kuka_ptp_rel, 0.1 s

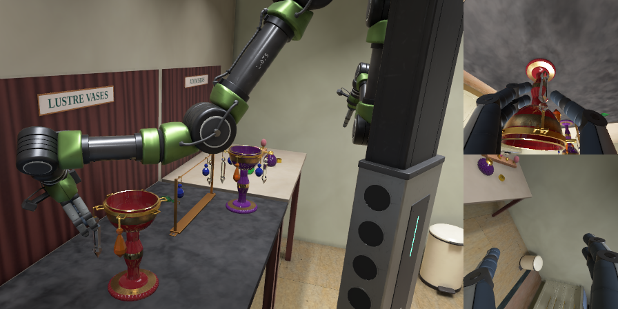R joints 57 -6 132 11 -104 17, 346 -596 1174, 46 -74 -49, 0 -56 83, 126, tips 0 -75 146, 12 74 147, -12 74 147. L joints 66 27 63 -137 99 -63, 347 616 983, -10 -41 -91, 98 -17 -3, 29, tips 0 24 146, 12 -22 146, -12 -23 147. Torso joints 806. Base. Camera -439 933 1395, 68 -68 -27, -69 -72 6

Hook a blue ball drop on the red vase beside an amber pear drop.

L: PTP_REL {A1 1.59, A2 -0.71, A3 1.12, A4 0.86, A5 -0.78, A6 2.04}
L: GRIP(29.2)
